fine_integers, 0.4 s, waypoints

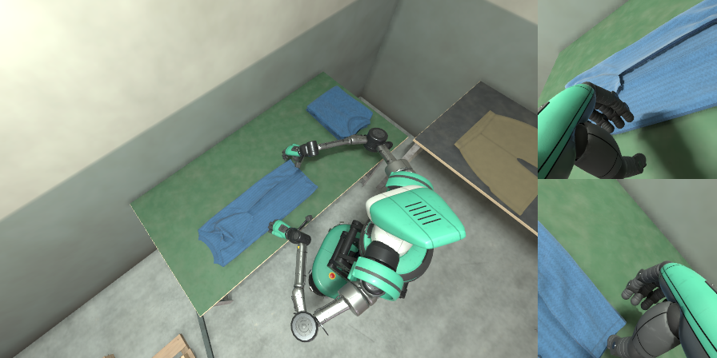R 608 -199 120, -1 1 -100, 100 -8 -1, 48, tips 15 15 125, 21 78 125, 4 78 125, -12 79 122, -27 81 109. L 481 155 79, 10 -3 -99, -99 8 -10, 42, tips 15 -18 124, 21 -75 125, 4 -75 125, -13 -76 122, -28 -78 109. Base. Camera 333 428 1366, 24 -34 -91, -87 -50 -4
60820,-19894,11981,-22936,-21232,9,4808,1510,1521,12467,2088,7820,12549,400,7837,12549,-1224,7865,12177,-2742,8060,10921,48138,15481,7930,-20905,22730,-1448,4188,1477,-1825,12441,2095,-7520,12544,377,-7505,12536,-1262,-7552,12189,-2772,-7820,10943,0,0,0

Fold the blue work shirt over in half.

61932,-21754,10192,-23850,-19774,75,4628,1512,1648,12467,2084,7629,12550,402,7649,12548,-1221,7692,12180,-2748,7879,10919,46444,1620,7884,-19765,24039,-1781,4202,1468,-1803,12440,2090,-7491,12540,380,-7512,12532,-1259,-7558,12185,-2764,-7810,10870,-1,-3,-1
